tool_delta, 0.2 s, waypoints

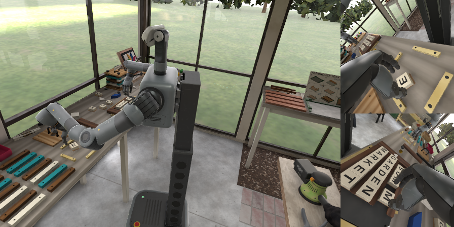R -297 806 1672, 1 100 2, -35 2 -94, 44, tips 17 16 124, 26 77 125, 6 77 124, -13 40 67. L -526 831 1018, 0 100 0, -71 -1 -70, 54, tips 17 -11 124, 27 -82 125, 6 -82 125, -13 -40 67. Base. Camera 1744, 4 51 86, 100 -8 0

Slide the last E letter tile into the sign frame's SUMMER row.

R500500501500500500501t500500500i500500500m500499500r500500498 L497493532500500500493t500495500i500504500m500504500r500500500 B500500500
